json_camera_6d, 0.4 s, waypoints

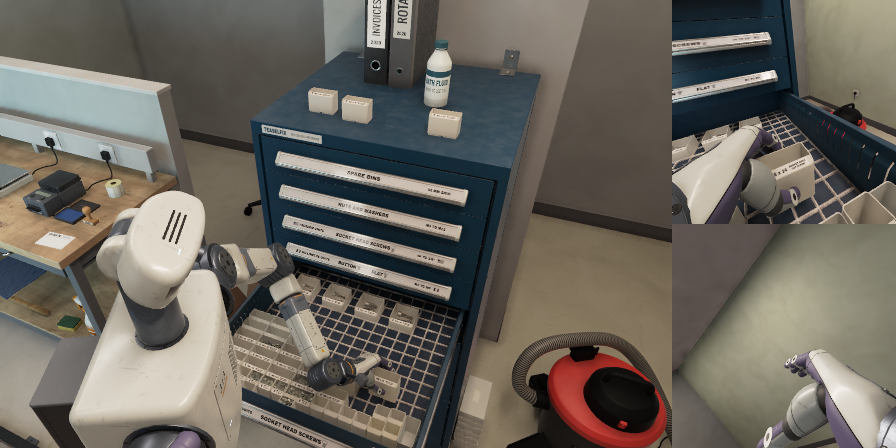R -53 150 262, 65 -41 64, 74 16 -65, 96, tips 15 -12 123, 21 106 124, 4 106 125, -13 107 122, -28 104 102. L 141 448 1364, 57 70 44, -47 71 -53, 37, tips 15 -19 124, 21 -72 125, 4 -69 125, -13 -67 122, -28 -90 109. Base. Camera 1277, -2 -80 -60
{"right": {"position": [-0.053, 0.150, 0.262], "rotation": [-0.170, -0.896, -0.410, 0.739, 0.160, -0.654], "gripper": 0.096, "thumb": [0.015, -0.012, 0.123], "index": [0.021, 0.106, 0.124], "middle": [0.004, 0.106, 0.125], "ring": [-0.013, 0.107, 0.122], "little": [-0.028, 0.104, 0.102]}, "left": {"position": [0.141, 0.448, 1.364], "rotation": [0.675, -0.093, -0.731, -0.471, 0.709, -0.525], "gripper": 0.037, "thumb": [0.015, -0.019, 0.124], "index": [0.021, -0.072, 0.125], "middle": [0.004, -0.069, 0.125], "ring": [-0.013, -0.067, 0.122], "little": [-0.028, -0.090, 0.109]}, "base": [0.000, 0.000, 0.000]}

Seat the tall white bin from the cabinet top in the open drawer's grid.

{"right": {"position": [-0.053, 0.150, 0.262], "rotation": [-0.170, -0.896, -0.410, 0.739, 0.159, -0.655], "gripper": 0.096, "thumb": [0.015, -0.012, 0.123], "index": [0.021, 0.106, 0.124], "middle": [0.004, 0.106, 0.125], "ring": [-0.013, 0.107, 0.122], "little": [-0.028, 0.104, 0.102]}, "left": {"position": [0.142, 0.452, 1.366], "rotation": [0.676, -0.093, -0.731, -0.471, 0.708, -0.526], "gripper": 0.023, "thumb": [0.014, -0.038, 0.120], "index": [0.021, -0.062, 0.123], "middle": [0.004, -0.065, 0.123], "ring": [-0.012, -0.064, 0.121], "little": [-0.028, -0.090, 0.109]}, "base": [0.000, 0.000, 0.000]}
